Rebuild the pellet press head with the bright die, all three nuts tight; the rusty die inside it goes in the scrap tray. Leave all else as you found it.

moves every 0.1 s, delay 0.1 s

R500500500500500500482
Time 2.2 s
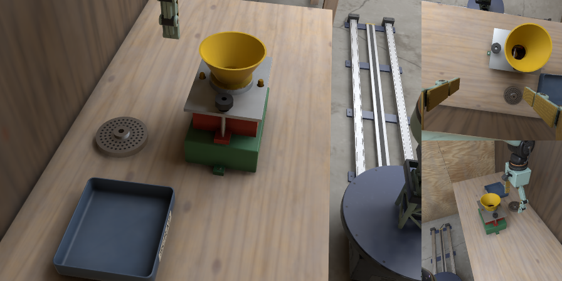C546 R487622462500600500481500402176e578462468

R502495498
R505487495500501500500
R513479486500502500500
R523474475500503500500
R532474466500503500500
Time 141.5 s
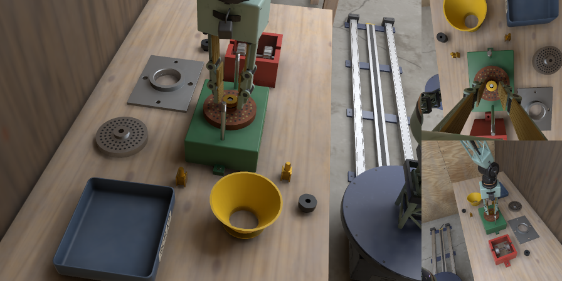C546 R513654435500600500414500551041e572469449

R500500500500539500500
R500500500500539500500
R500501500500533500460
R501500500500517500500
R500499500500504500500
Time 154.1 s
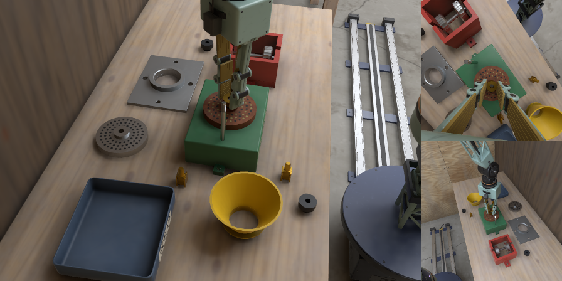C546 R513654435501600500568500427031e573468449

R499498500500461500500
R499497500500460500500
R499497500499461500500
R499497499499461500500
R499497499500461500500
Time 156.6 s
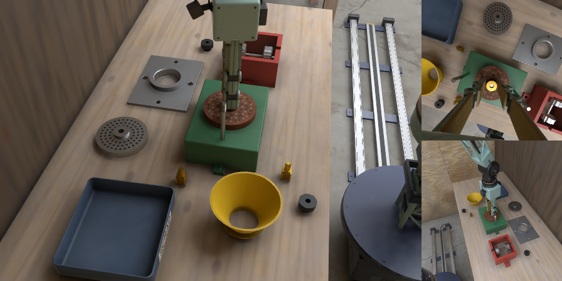C546 R513653435500600500500500600041e573468449

R500501500500538500500
R500501500500539500500
R500500500500539500500
R500500500500539500500
R500500500501540500500
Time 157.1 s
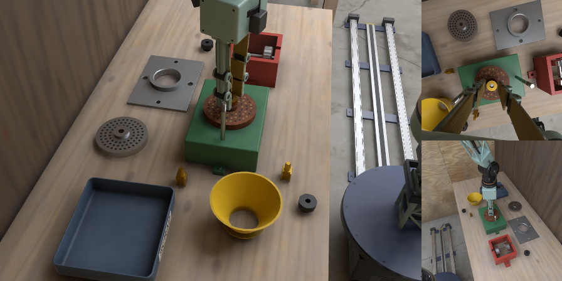C546 R513653435500600500566500575041e573468449

R500501500501540500500
R500500500500539500500
R500500500500539500500
R500500500500539500500
R500501500500539500500
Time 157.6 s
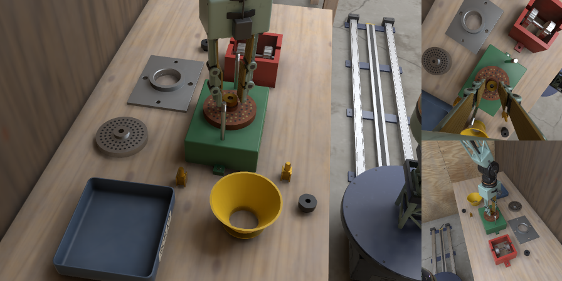C546 R513653435500600500600500509041e573468449

R500501500500539500500
R500500500500539500500
R500500500500539500500
R500500500500540500500
R500500500500539500500
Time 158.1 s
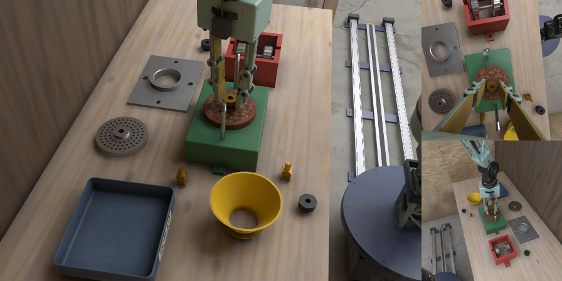C546 R513653435500600500579500439041e573468449

R500500500500539500500
R500501500500539500460
R500501500500529500500
R500500500500513500500
hold
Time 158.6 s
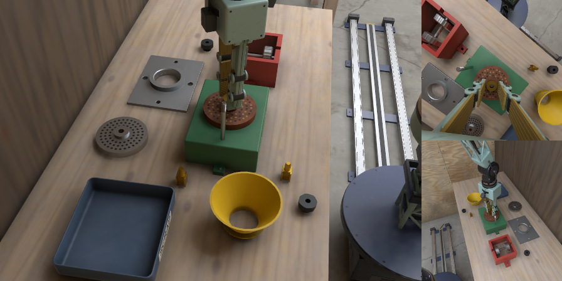C546 R513653435500600500527500404031e573468449

hold
R500500500500489500500
R500499500500473500500
R500499500500463500500
R500499500500461500500
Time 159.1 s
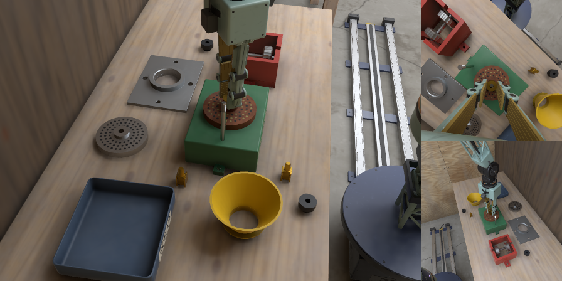C546 R513653435500600500551500414030e573468449

R500499500500460500500
R500499500500460500500
R500499500500461500500
R500498500500461500500
R500498500500460500500
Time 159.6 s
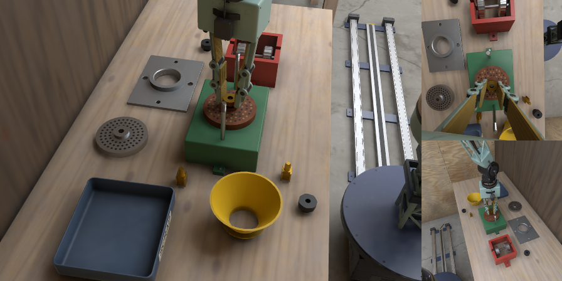C546 R513653435500600500596500472030e573468449

R500498500500461500500
R500498500500461500500
R499498500500461500500
R499498500500461500500
R499497500500461500500
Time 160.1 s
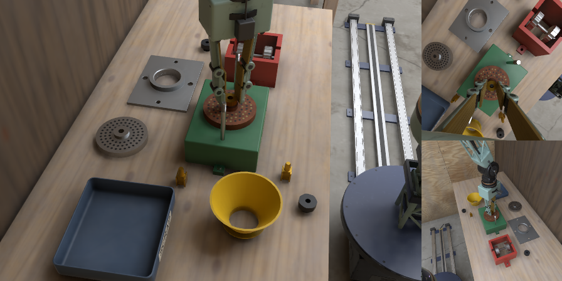C546 R513653435500600500589500546030e573468449

R499497500500461500500
R499497500500460500500
R499497500500461500500
R499497500500461500500
R499497500500461500500
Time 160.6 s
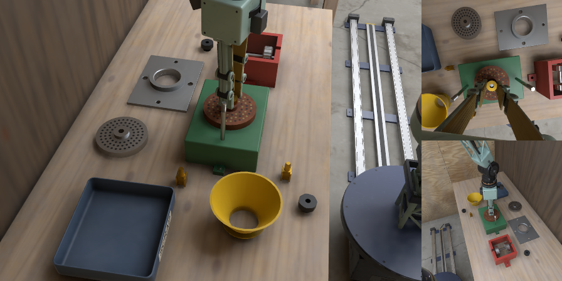C546 R513653435500600500534500594030e573468449

R500499500500468500500
R501500500500484500500
hold
hold
R500491500
